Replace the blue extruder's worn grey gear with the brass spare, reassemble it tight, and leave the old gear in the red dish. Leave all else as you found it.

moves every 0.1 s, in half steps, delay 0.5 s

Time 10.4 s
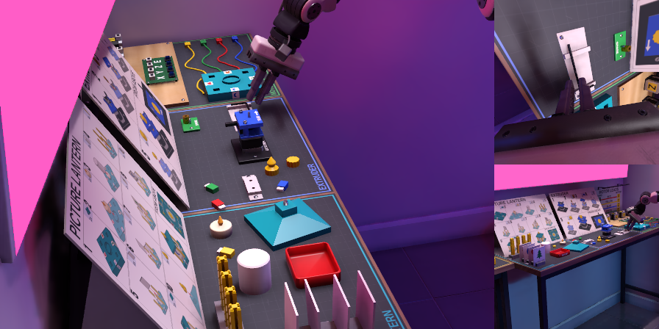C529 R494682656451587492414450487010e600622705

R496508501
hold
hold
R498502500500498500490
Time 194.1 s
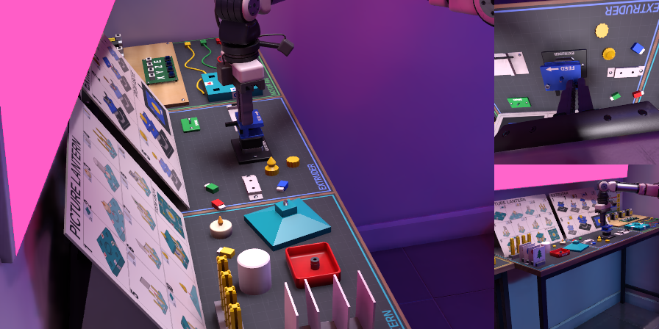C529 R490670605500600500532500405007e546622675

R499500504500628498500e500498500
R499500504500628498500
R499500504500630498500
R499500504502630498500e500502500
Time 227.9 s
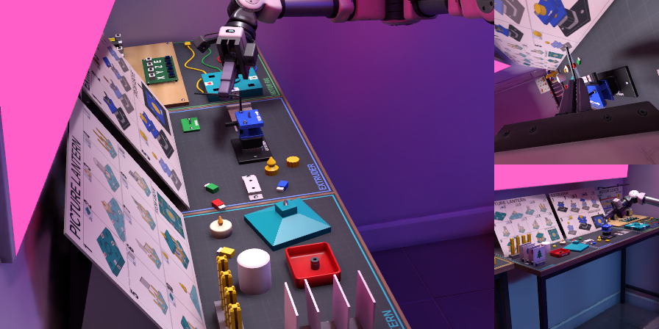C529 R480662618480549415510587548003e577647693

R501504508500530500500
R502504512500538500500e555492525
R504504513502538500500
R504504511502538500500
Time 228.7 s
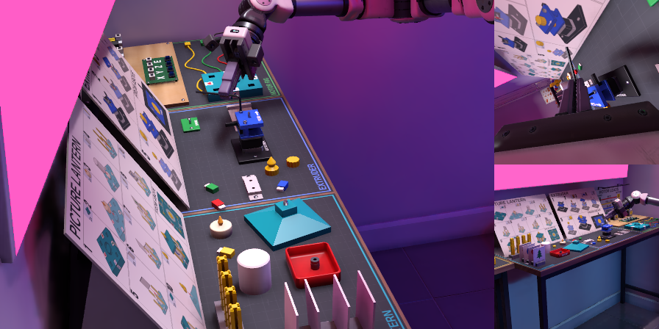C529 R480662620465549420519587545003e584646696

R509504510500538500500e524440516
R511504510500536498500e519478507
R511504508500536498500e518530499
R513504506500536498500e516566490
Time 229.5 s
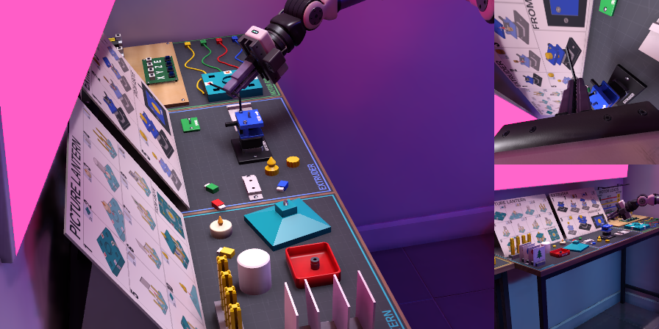C529 R482662623429549449538587530003e598631703

R513504504499538496500
R514504502499538496500e466540474
R514504502498538498500e462530475
R510504502498526498500e472520483
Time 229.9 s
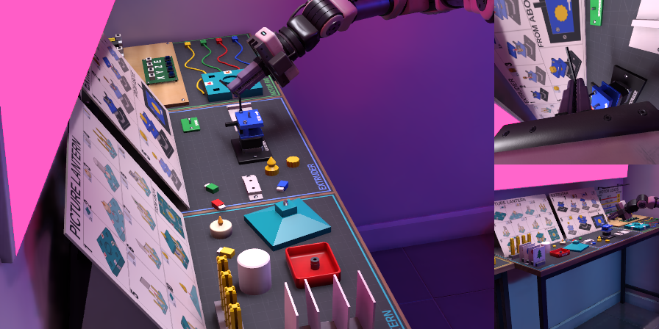C529 R484662624418549469545587519003e599645700

hold
hold
hold
R506504501498514498500
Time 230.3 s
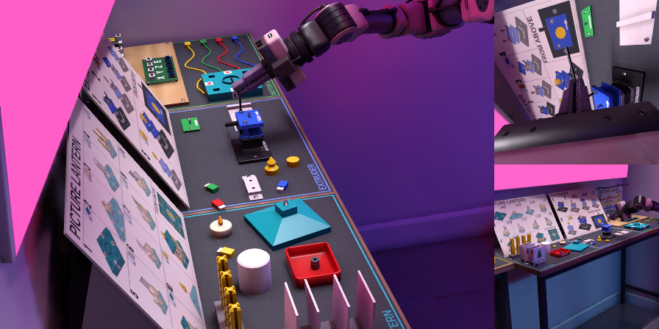C529 R485662625413549491548587507003e595657695

R508504503498524498500
R508504501498532498500e459538465
R508504501498528498500e465548456
R502504500498508498500e496536477
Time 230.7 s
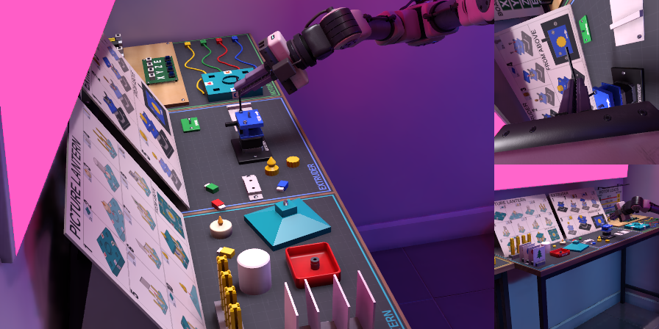C529 R486662625413549500549587502003e591659693

R496504501496486497500
R496504501496484499500
R498504502498492500500
hold
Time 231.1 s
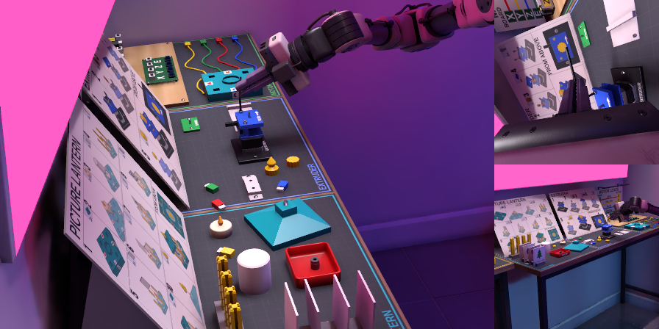C529 R487662625413549511549587496003e586662689

hold
R500494500
R500486500500498498500
R500480498501488496500e501476516
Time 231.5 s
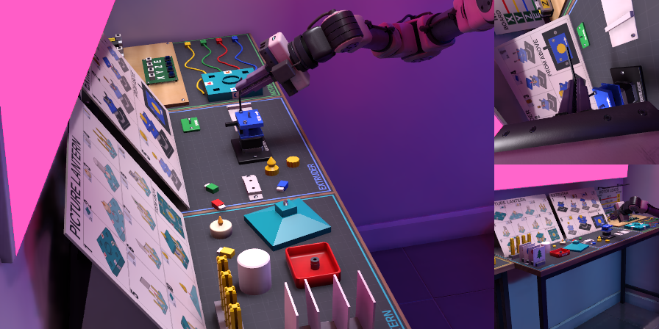C529 R487662626413549508549587496003e588666687

R501478494501474494500e514464527
R495478491501460492500e523452534
R492486487502450488500e520444536
R484494485505444485500e510432536
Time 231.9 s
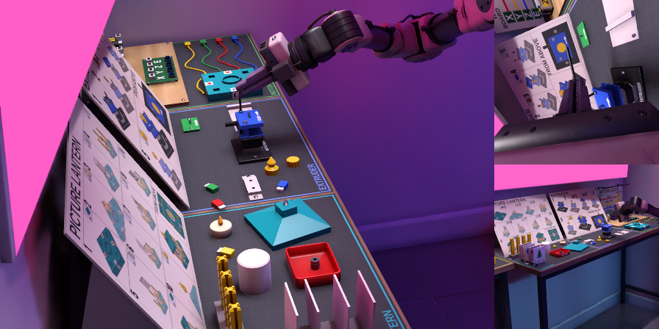C529 R487662626413549508549587496003e588666687

R480496485507440485500e499426532
R480494485507438485500
R480496487508438487500
R482496487510440488500
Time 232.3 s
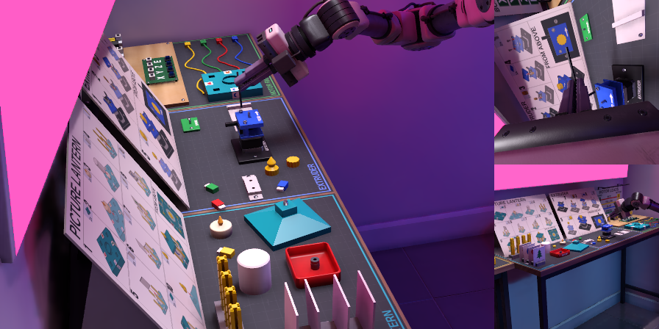C529 R487659624416553495553584506003e590660692

R484496487512442490500
R490498488512448492500
R493504491509456493500
R499506496507468495500
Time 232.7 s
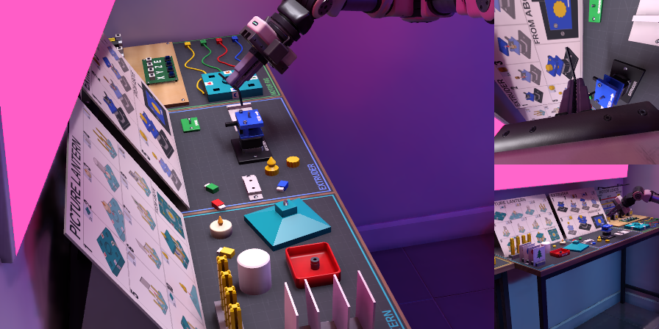C529 R483658622429562466554578531003e590645698

R502508498505480497500
R502508500502490498500
R502508500502496500500
R500506500
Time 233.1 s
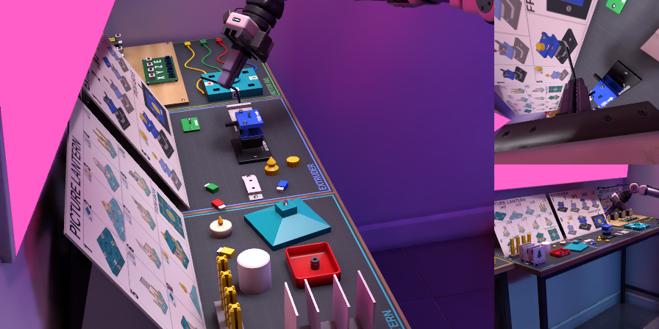C529 R480657619452570448542571556003e581637697

hold
hold
hold
R500506500498498498500
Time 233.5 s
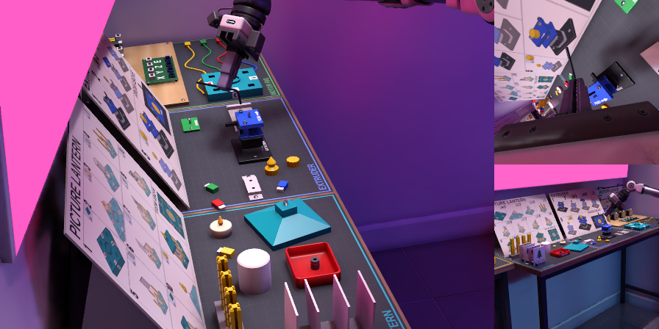C529 R480658619463573443534568565003e577637696

R500510500497496493500
R498512500497496493500e492498497
R498510500499496496500
R498510500
R498508498
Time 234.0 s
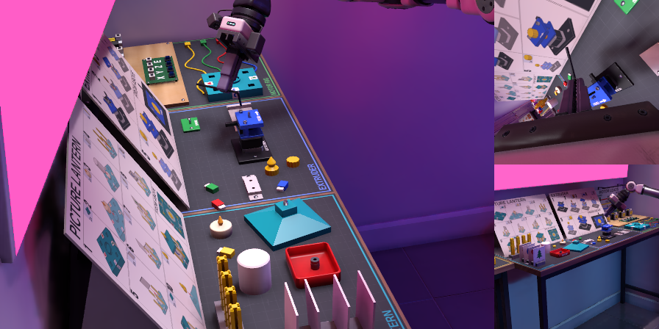C529 R480659619463573443534568565003e577638696

R498506498
R498504500
hold
hold
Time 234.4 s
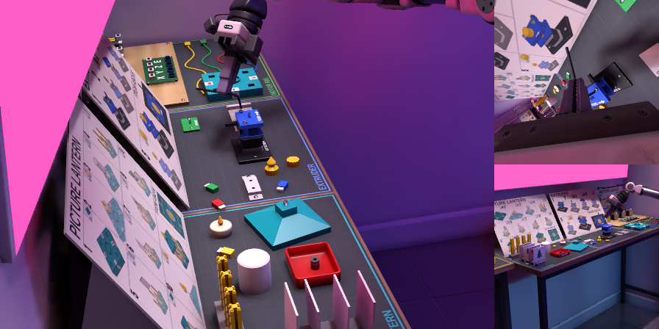C529 R479661619467574441534568565003e576638695

R500500500498500502500
R500498502493500505500
R501498504487500508500
R503498505480502511500
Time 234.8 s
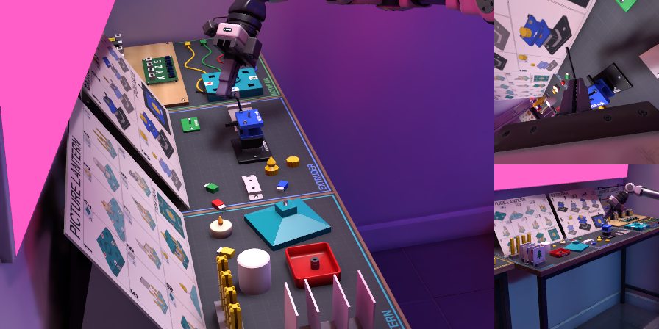C529 R479662618467574441534568565003e575638695

R503500507478502512500
R503500507478500512500
R503500505478494511500
R503502505480492511500
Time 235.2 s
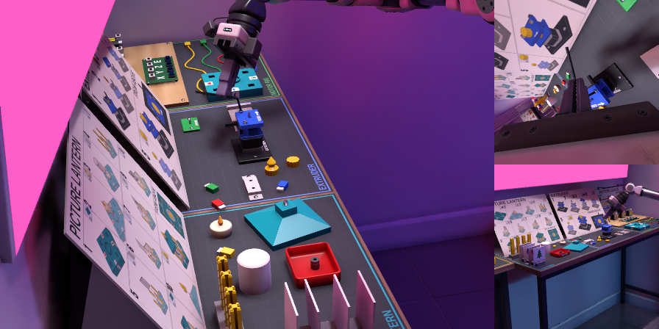C529 R479662618466572439534570564003e576640695

R503504507487504508500e527530496
R505504509493518503500
R502502502498502502500
R498502498500480500500
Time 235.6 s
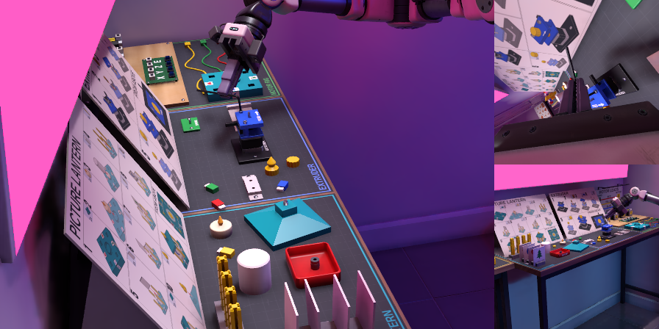C529 R480662620461559430528581552003e583650694

R498502498500484500500
R502502502502504500500
hold
R502500502500506500500
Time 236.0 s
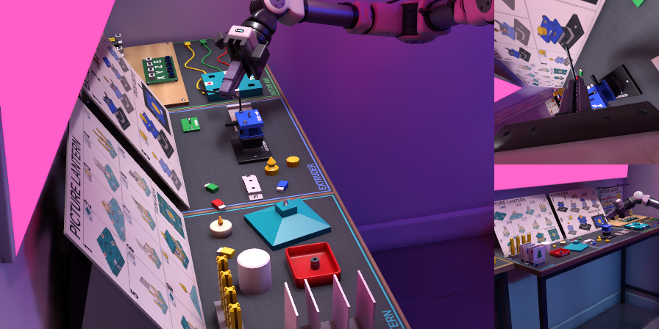C529 R480662621455549425524587543003e588657693

hold
hold
hold
R501502504502514498500
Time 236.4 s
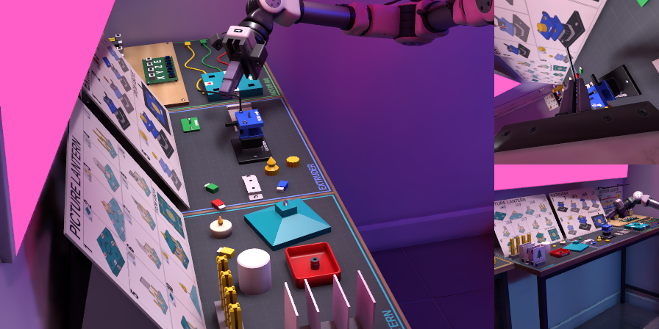C529 R480662620459549423522587544003e586658692

R503504509502528498500e534494514
R504504511502536500500e544492517
R506504511500538500500
R508504513500538498500
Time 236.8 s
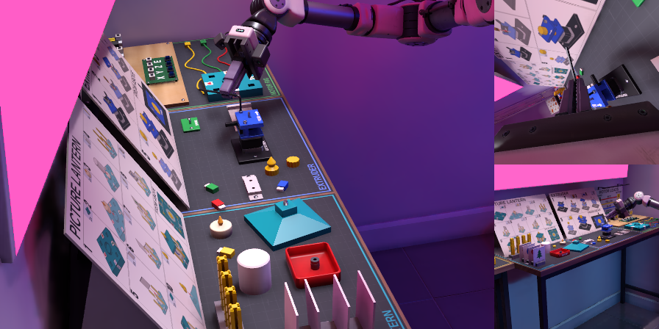C529 R480662621457548424523587543003e588658692

R510504514501540496500
R512504512499538496500
R512504512499536496500e523512498
R511504510499524496500e514508498
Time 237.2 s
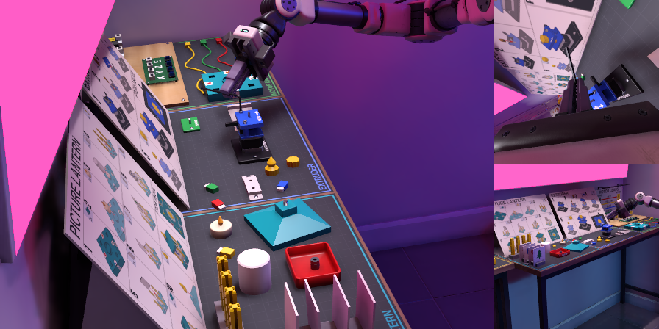C529 R480662621446549431529587540003e592657694

R509504508499512496500e508500501
hold
hold
hold
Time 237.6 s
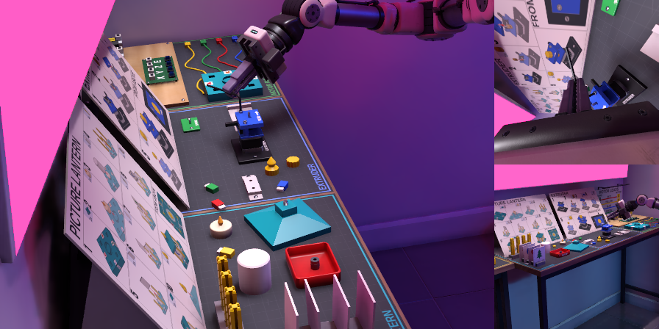C529 R482662623430548448537587531003e599658695

R505504505499514496500
R505506507499524496500
R507506507499532496500
R507506507497528495500
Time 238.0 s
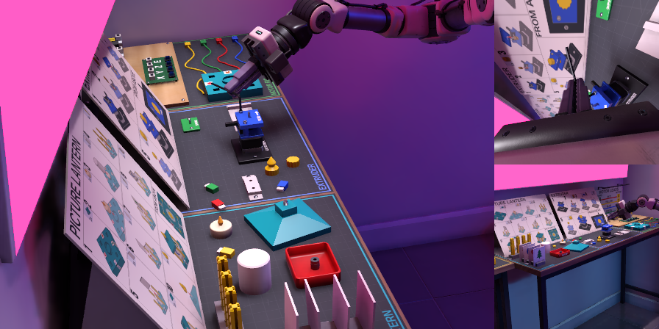C529 R482662623425548455539588527003e600659695

R502506502497502493500e499492504
R496506499497474493500
R494504499497474495500
R496504499498488498500
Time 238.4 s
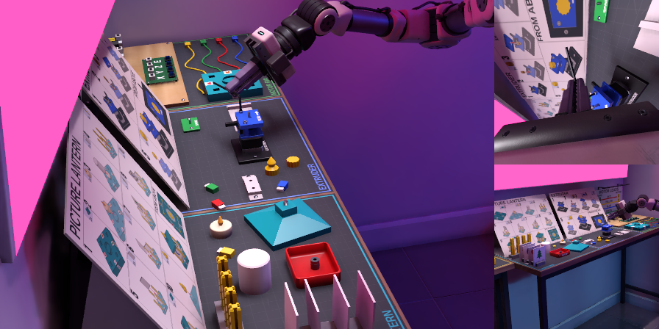C529 R482662624421548462541588524003e600662693

hold
R500502500
hold
R500498500
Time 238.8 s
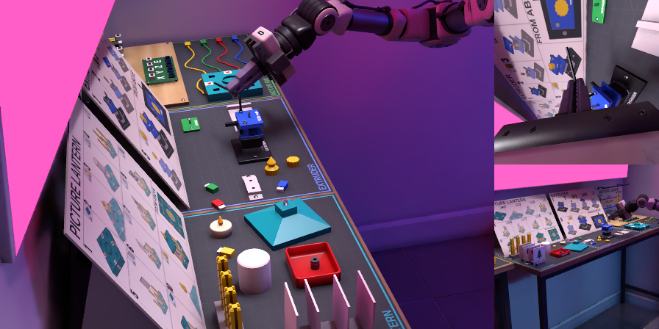C529 R482662624423549458542587524003e600661694

R500488500
R501480496502492498500
R502474490507480495500
R502472476510466491500e460428522
R499472455512454490500
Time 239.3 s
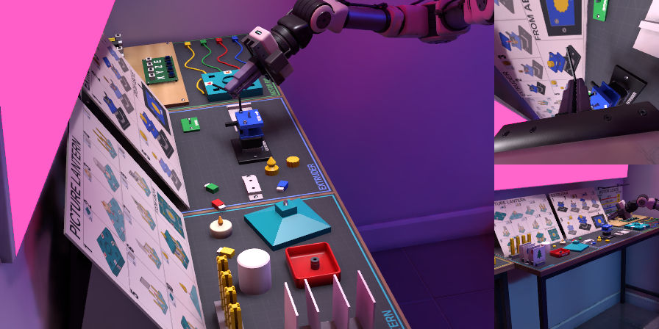C529 R482662624424549457542587525003e600659695

R500472437512446490500
R502478425514442490500
R498496439522444491500
R497498447521448493500
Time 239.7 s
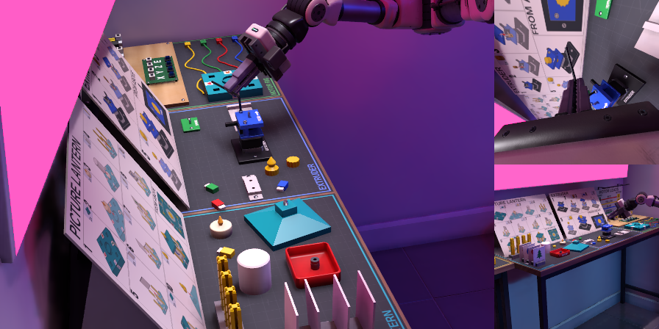C529 R482661623431555453543584534004e597654696

R498500463517460495500
R501508480511472498500
R501512494506484499500e483488493
R500510498e496494499
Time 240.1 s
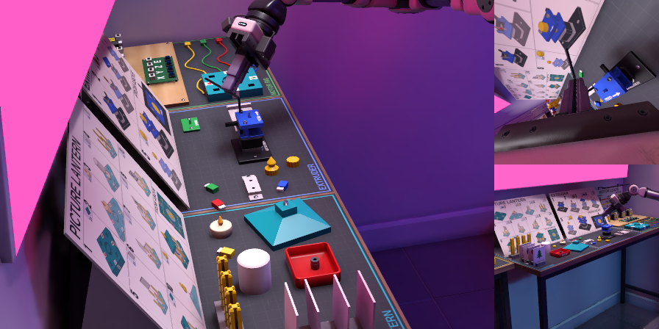C529 R482657611456565438532576557003e582641697

R500508500e498496500
R500504500502500500500e500502500
R500502502
hold
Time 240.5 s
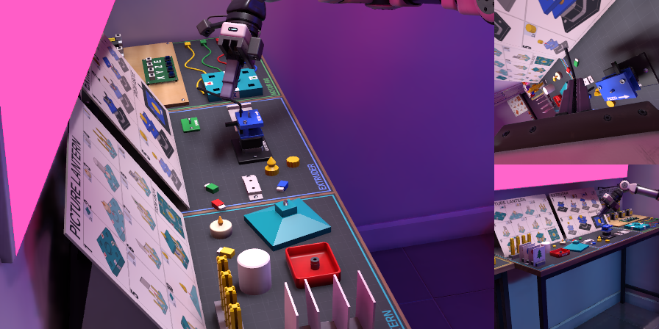C529 R481658605474572436517569571003e569636692

hold
R500502500499496496500
R500502500495494491500
R500504498496492489500
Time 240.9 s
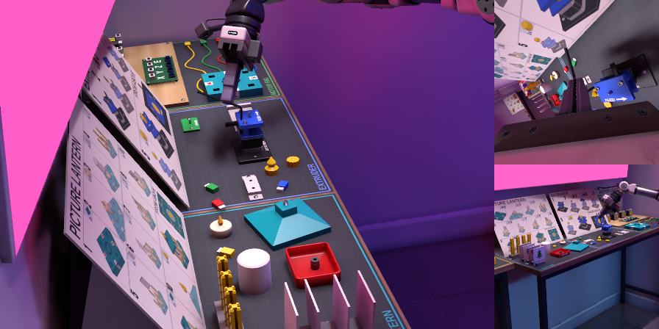C529 R481659604475573437516567572003e568635691

R500504500495490491500
R502504498497490491500
R500502500498490489500
R500502500498492489500
R500502500496492489500
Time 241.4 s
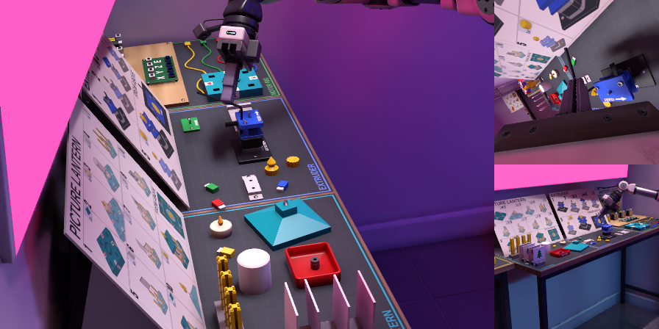C529 R482659605479573436516568572003e567636691

R502504500496492489500
R500504500498490489500
R500504500498490489500
R500504500499492492500
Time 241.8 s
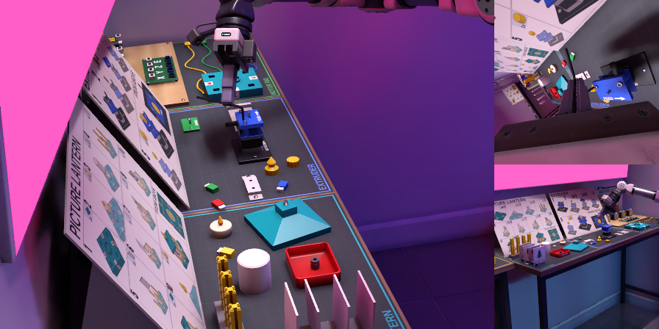C529 R482660604488573433516568571003e564637689

R500506500499494494500
R498508498
R499508496
R498506498
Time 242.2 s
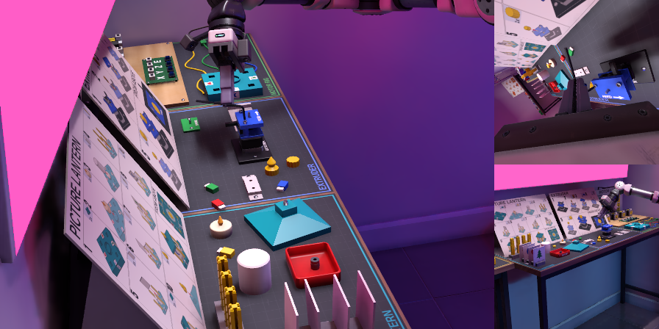C529 R482660605497572430517569570003e561637686

hold
hold
R500500500
R500494500
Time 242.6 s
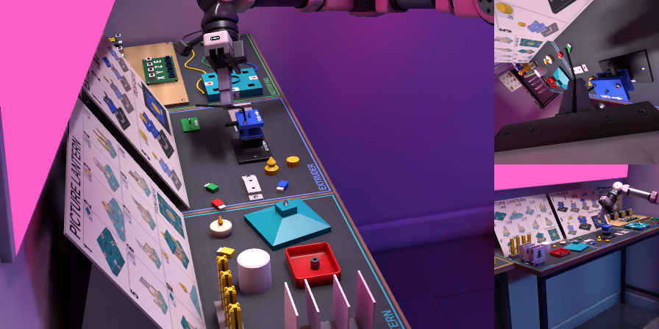C529 R482661604504571430517569571003e558637684

R502490500e501486504
R504486501
R504490501500498500500
R504494501500498498500
hold
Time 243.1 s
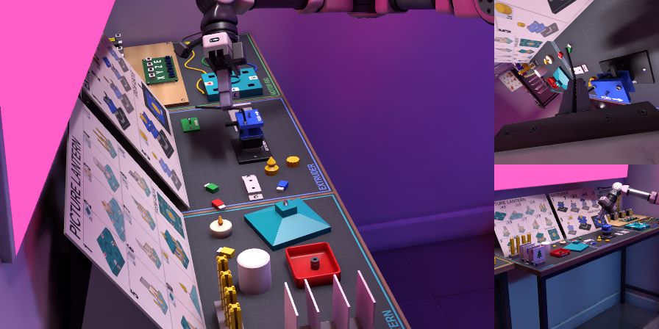C529 R481662604504571430517569570003e558638684

hold
hold
R498506500498500502500
R496512499495500503500
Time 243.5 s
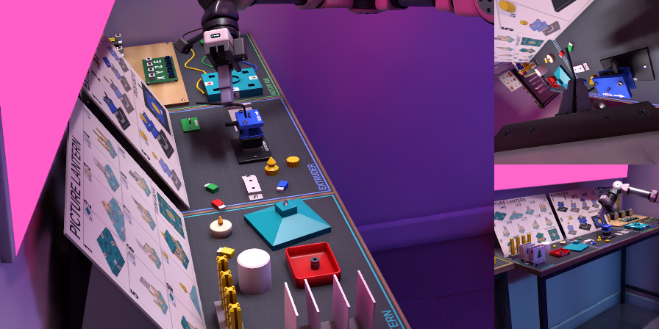C529 R482660604504571430516569571003e558635685

R496514497496502501500
R496510497
R498508498
R498506498
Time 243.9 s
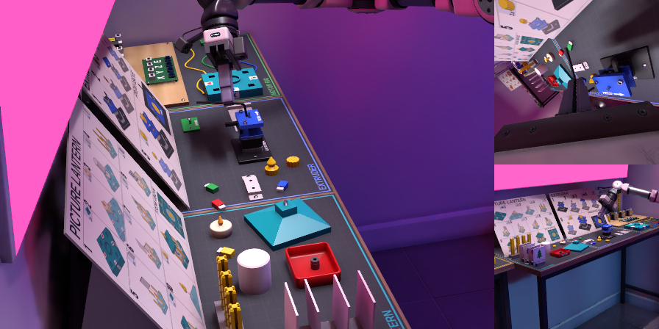C529 R482659604505571430517568571003e558635684

hold
hold
R500506500
hold
